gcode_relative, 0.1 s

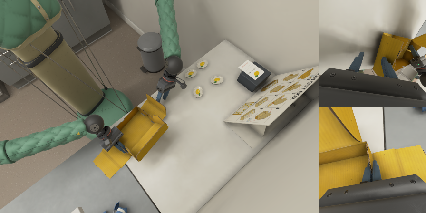R 617 -167 24, 64 -4 -77, -7 -100 0, 2. L 618 160 54, -4 -56 -83, -7 -82 56, 52. Base. Camera 961 -179 967, -32 29 -90, 81 58 -10

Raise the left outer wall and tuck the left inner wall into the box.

T1 G91 G1 X0.0 Y0.0 Z0.0 A0.0 B0.0 C0.0 S0.1
T2 G91 G1 X0.2 Y-11.8 Z7.7 A-1.0 B-1.3 C1.0 S51.9
